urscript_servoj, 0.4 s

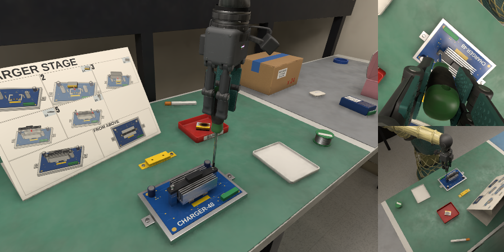R joints 147 22 49 90 -39 -82 8, 720 -68 235, 1 2 -100, -59 81 0, 31. Torso joints 470. Base. Camera 341 163 440, 79 -34 -51, -38 -92 3
servoj([2.5596, 0.3869, 0.8537, 1.5700, -0.6748, -1.4277, 0.1479])
rq_move(184)
set_torso([0.470])
set_base([0.000, 0.000, 0.0000])

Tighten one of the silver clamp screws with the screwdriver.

servoj([2.6685, 0.2551, 0.6326, 1.5617, -0.4770, -1.3390, 0.9579])
rq_move(204)
set_base([0.000, 0.000, -0.0002])
